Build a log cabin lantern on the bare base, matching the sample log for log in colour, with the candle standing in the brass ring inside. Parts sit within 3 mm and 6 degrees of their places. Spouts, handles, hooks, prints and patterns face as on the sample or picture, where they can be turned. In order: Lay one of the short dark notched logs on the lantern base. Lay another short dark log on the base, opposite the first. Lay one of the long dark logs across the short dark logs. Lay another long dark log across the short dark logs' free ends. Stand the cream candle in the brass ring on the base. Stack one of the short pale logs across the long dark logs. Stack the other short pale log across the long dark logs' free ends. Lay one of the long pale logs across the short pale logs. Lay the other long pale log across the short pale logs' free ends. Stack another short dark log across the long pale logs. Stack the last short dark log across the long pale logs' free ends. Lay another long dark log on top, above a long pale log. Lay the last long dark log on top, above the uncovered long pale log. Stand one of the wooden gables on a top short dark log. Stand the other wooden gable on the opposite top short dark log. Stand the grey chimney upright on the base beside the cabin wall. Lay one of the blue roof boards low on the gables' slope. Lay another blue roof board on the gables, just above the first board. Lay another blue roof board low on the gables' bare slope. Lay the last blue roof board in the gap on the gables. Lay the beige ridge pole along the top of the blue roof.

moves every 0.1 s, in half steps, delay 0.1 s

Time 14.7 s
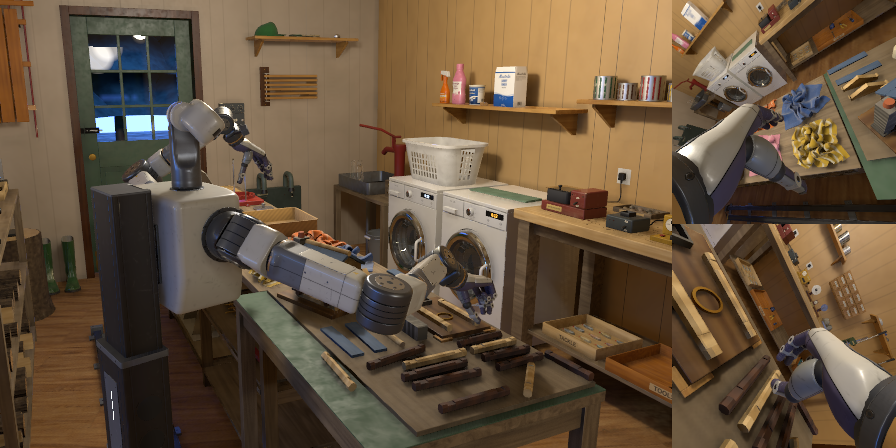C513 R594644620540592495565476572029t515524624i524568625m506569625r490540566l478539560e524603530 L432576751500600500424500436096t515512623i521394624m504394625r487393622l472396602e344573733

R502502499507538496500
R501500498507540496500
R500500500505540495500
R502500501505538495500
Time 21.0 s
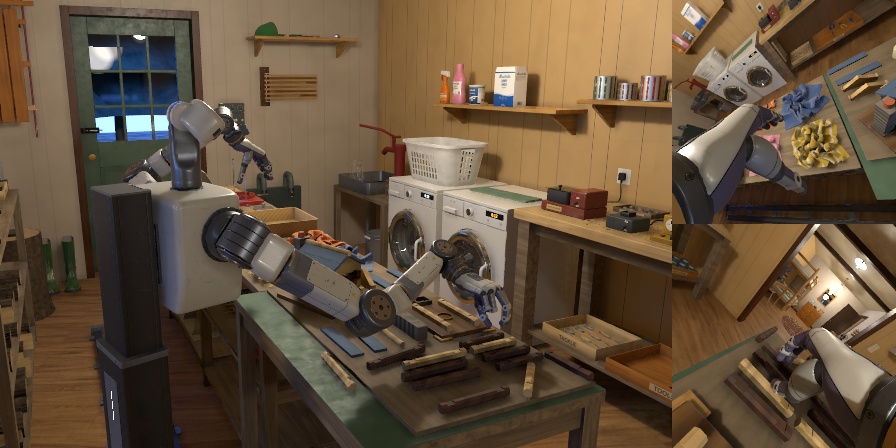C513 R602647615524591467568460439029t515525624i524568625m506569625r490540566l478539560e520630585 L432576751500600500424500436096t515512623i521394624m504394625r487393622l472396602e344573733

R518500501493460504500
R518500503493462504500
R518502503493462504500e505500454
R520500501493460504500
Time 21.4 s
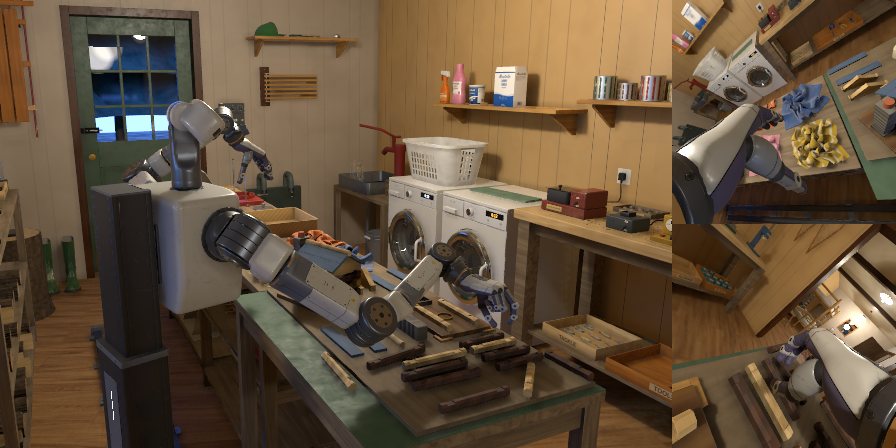C513 R607647616530591470583460462029t515525624i524568625m506569625r490540566l478539560e520631577 L432576751500600500424500436096t515512623i521394624m504394625r487393622l472396602e344573733

R518502501493460504500
R518500501495460505500
R518500503495462505500
R520500501493462504500
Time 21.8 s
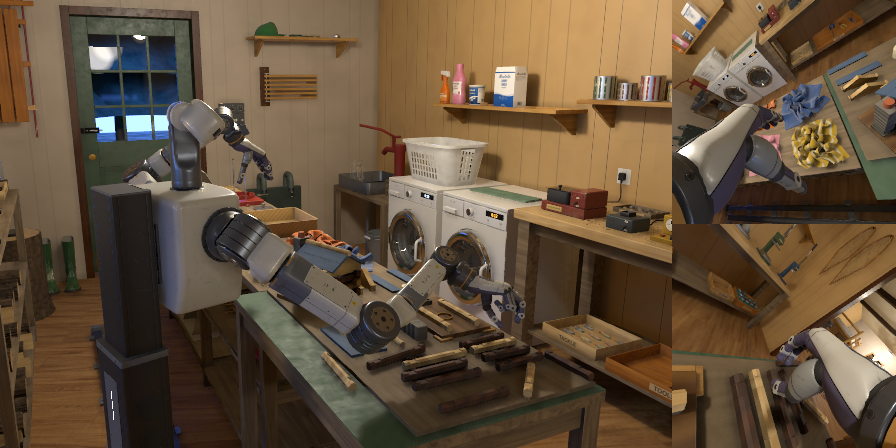C513 R611647616535590475592461490029t515525624i524568625m506569625r490540566l478539560e521631567 L432576751500600500424500436096t515512623i521394624m504394625r487393622l472396602e344573733

R520500503493460504500
R518500503495460505500
R514502502495462505500
R511502499493462504500
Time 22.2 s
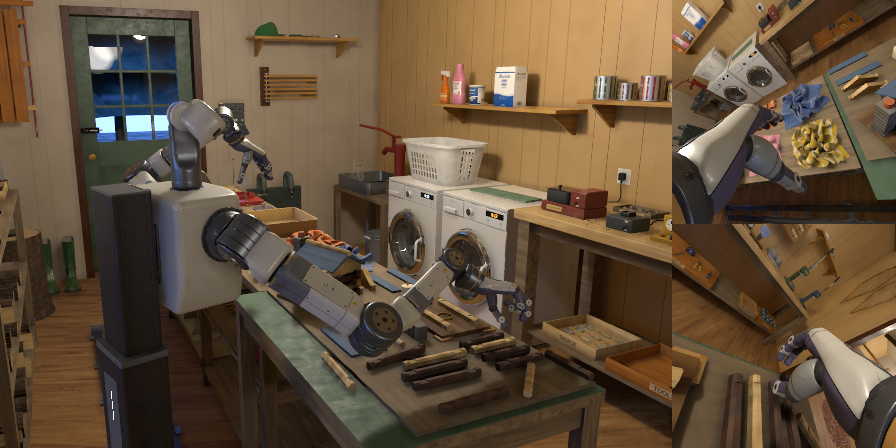C513 R615647617538590480592465518029t515525624i524568625m506569625r490540566l478539560e522629560 L432576751500600500424500436096t515512623i521394624m504394625r487393622l472396602e344573733

R508500500493462504500
R506500502495460505500
R504500501495460505500
R502500501493460504500e508472465
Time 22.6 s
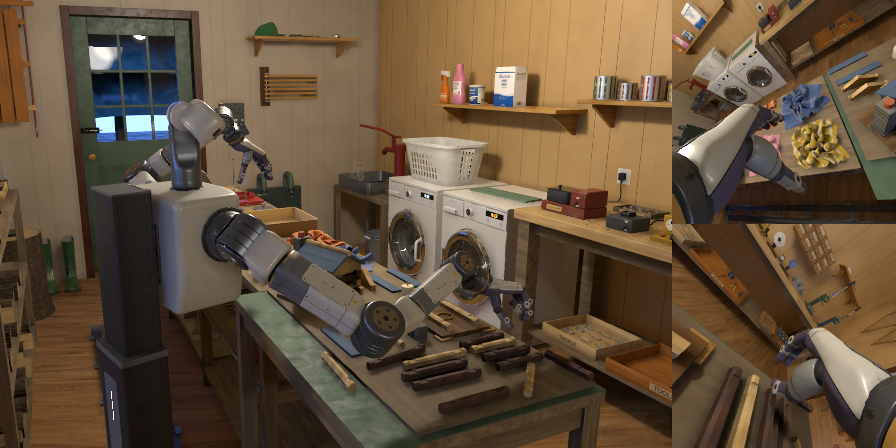C513 R616647618540591486584469544029t515525624i524568625m506569625r490540566l478539560e522626553 L432576751500600500424500436096t515512623i521394624m504394625r487393622l472396602e344573733

R498500501493462504500
R494500500492462506500
R491502502492460506500
R489500501495460505500
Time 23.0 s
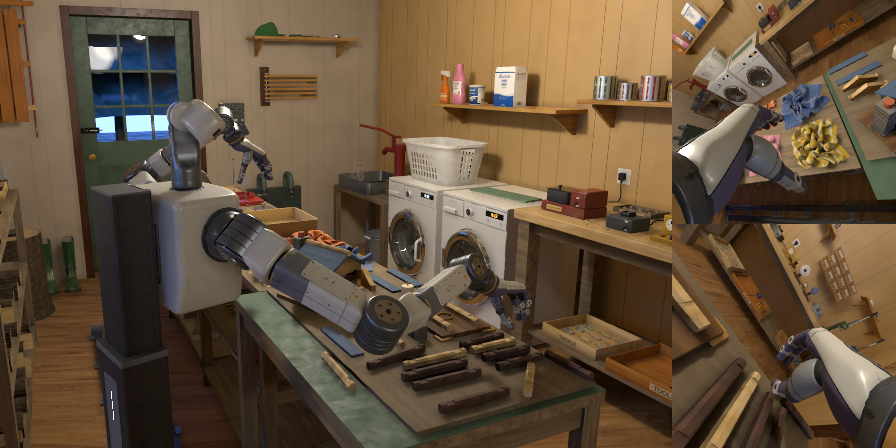C513 R615647618540591492570475567029t515525624i524568625m506569625r490540566l478539560e524620546 L432576751500600500424500436096t515512623i521394624m504394625r487393622l472396602e344573733

R485500502495460505500
R483500502492462506500
R483500502492462506500
R481502503492460506500
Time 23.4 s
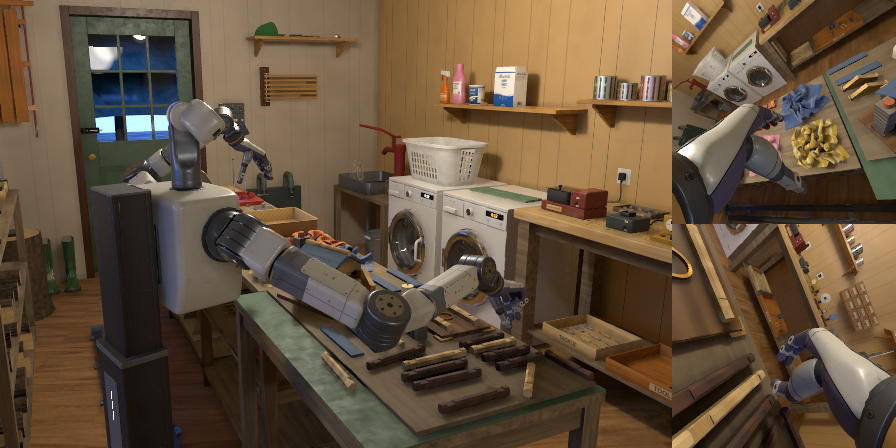C513 R612647619538593498549482585029t515525624i524568625m506569625r490540566l478539560e525616543 L432576751500600500424500436096t515512623i521394624m504394625r487393622l472396602e344573733

R481502503493460504500
R481502501493460504500
R481500501495460505500
R481498501494460507500
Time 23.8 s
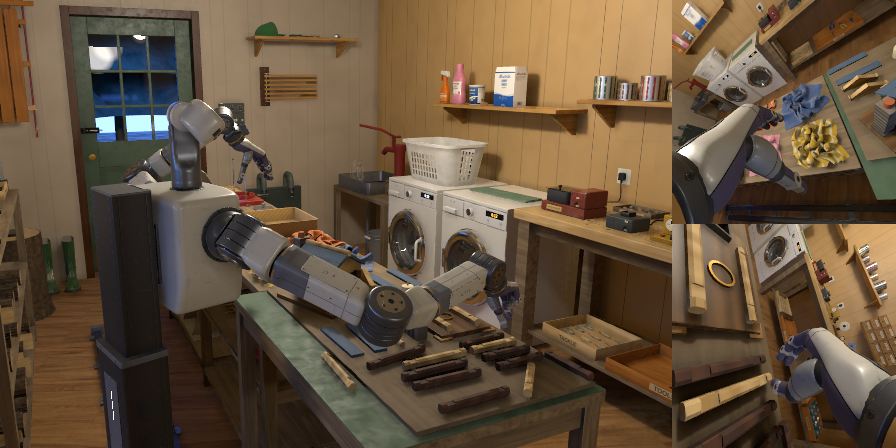C513 R608648619535594504523487596029t515525624i524568625m506569625r490540566l478539560e525614543 L432576751500600500424500436096t515512623i521394624m504394625r487393622l472396602e344573733

R481500501492460506500
R481502503493462504500
R481502503493462504500
R481502503492462506500
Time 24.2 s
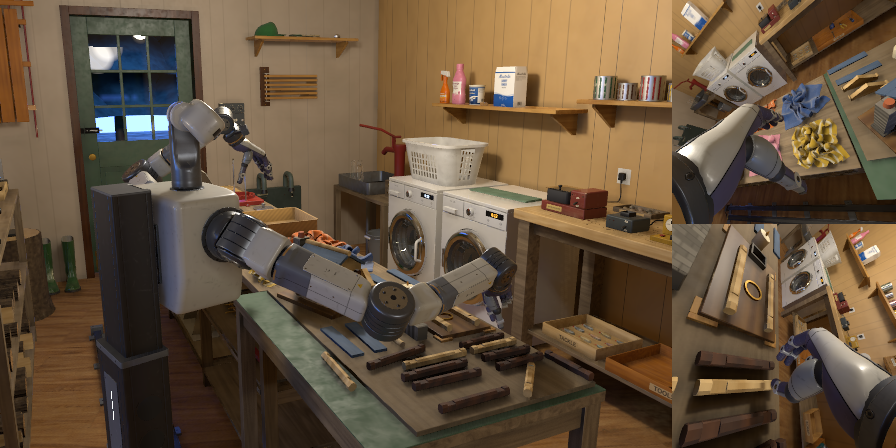C513 R604648620530595508496492600029t515525624i524568625m506569625r490540566l478539560e527613546 L432576751500600500424500436096t515512623i521394624m504394625r487393622l472396602e344573733

R481502503492460506500
R481504503493460504500
R483506502493462504500
R485510502493466504500
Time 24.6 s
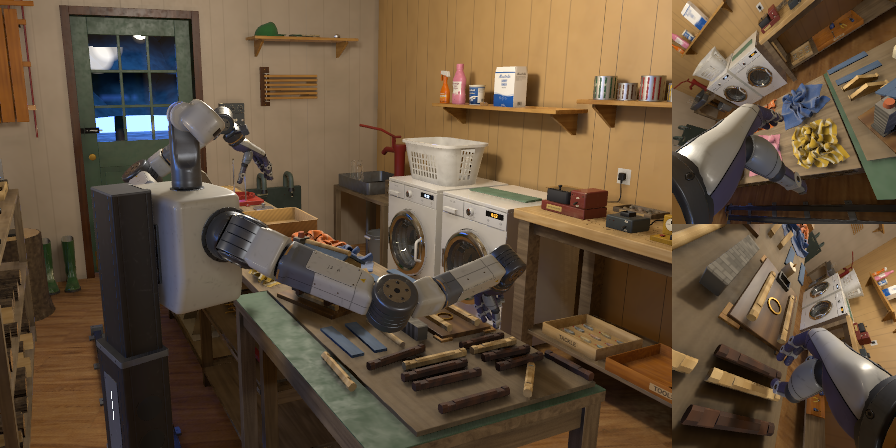C513 R600648621524597511468497595029t515525624i524568625m506569625r490540566l478539560e530611553 L432576751500600500424500436096t515512623i521394624m504394625r487393622l472396602e344573733

R489516503495476503500
R491522502495486503500
R496516501498494501500
R501508498
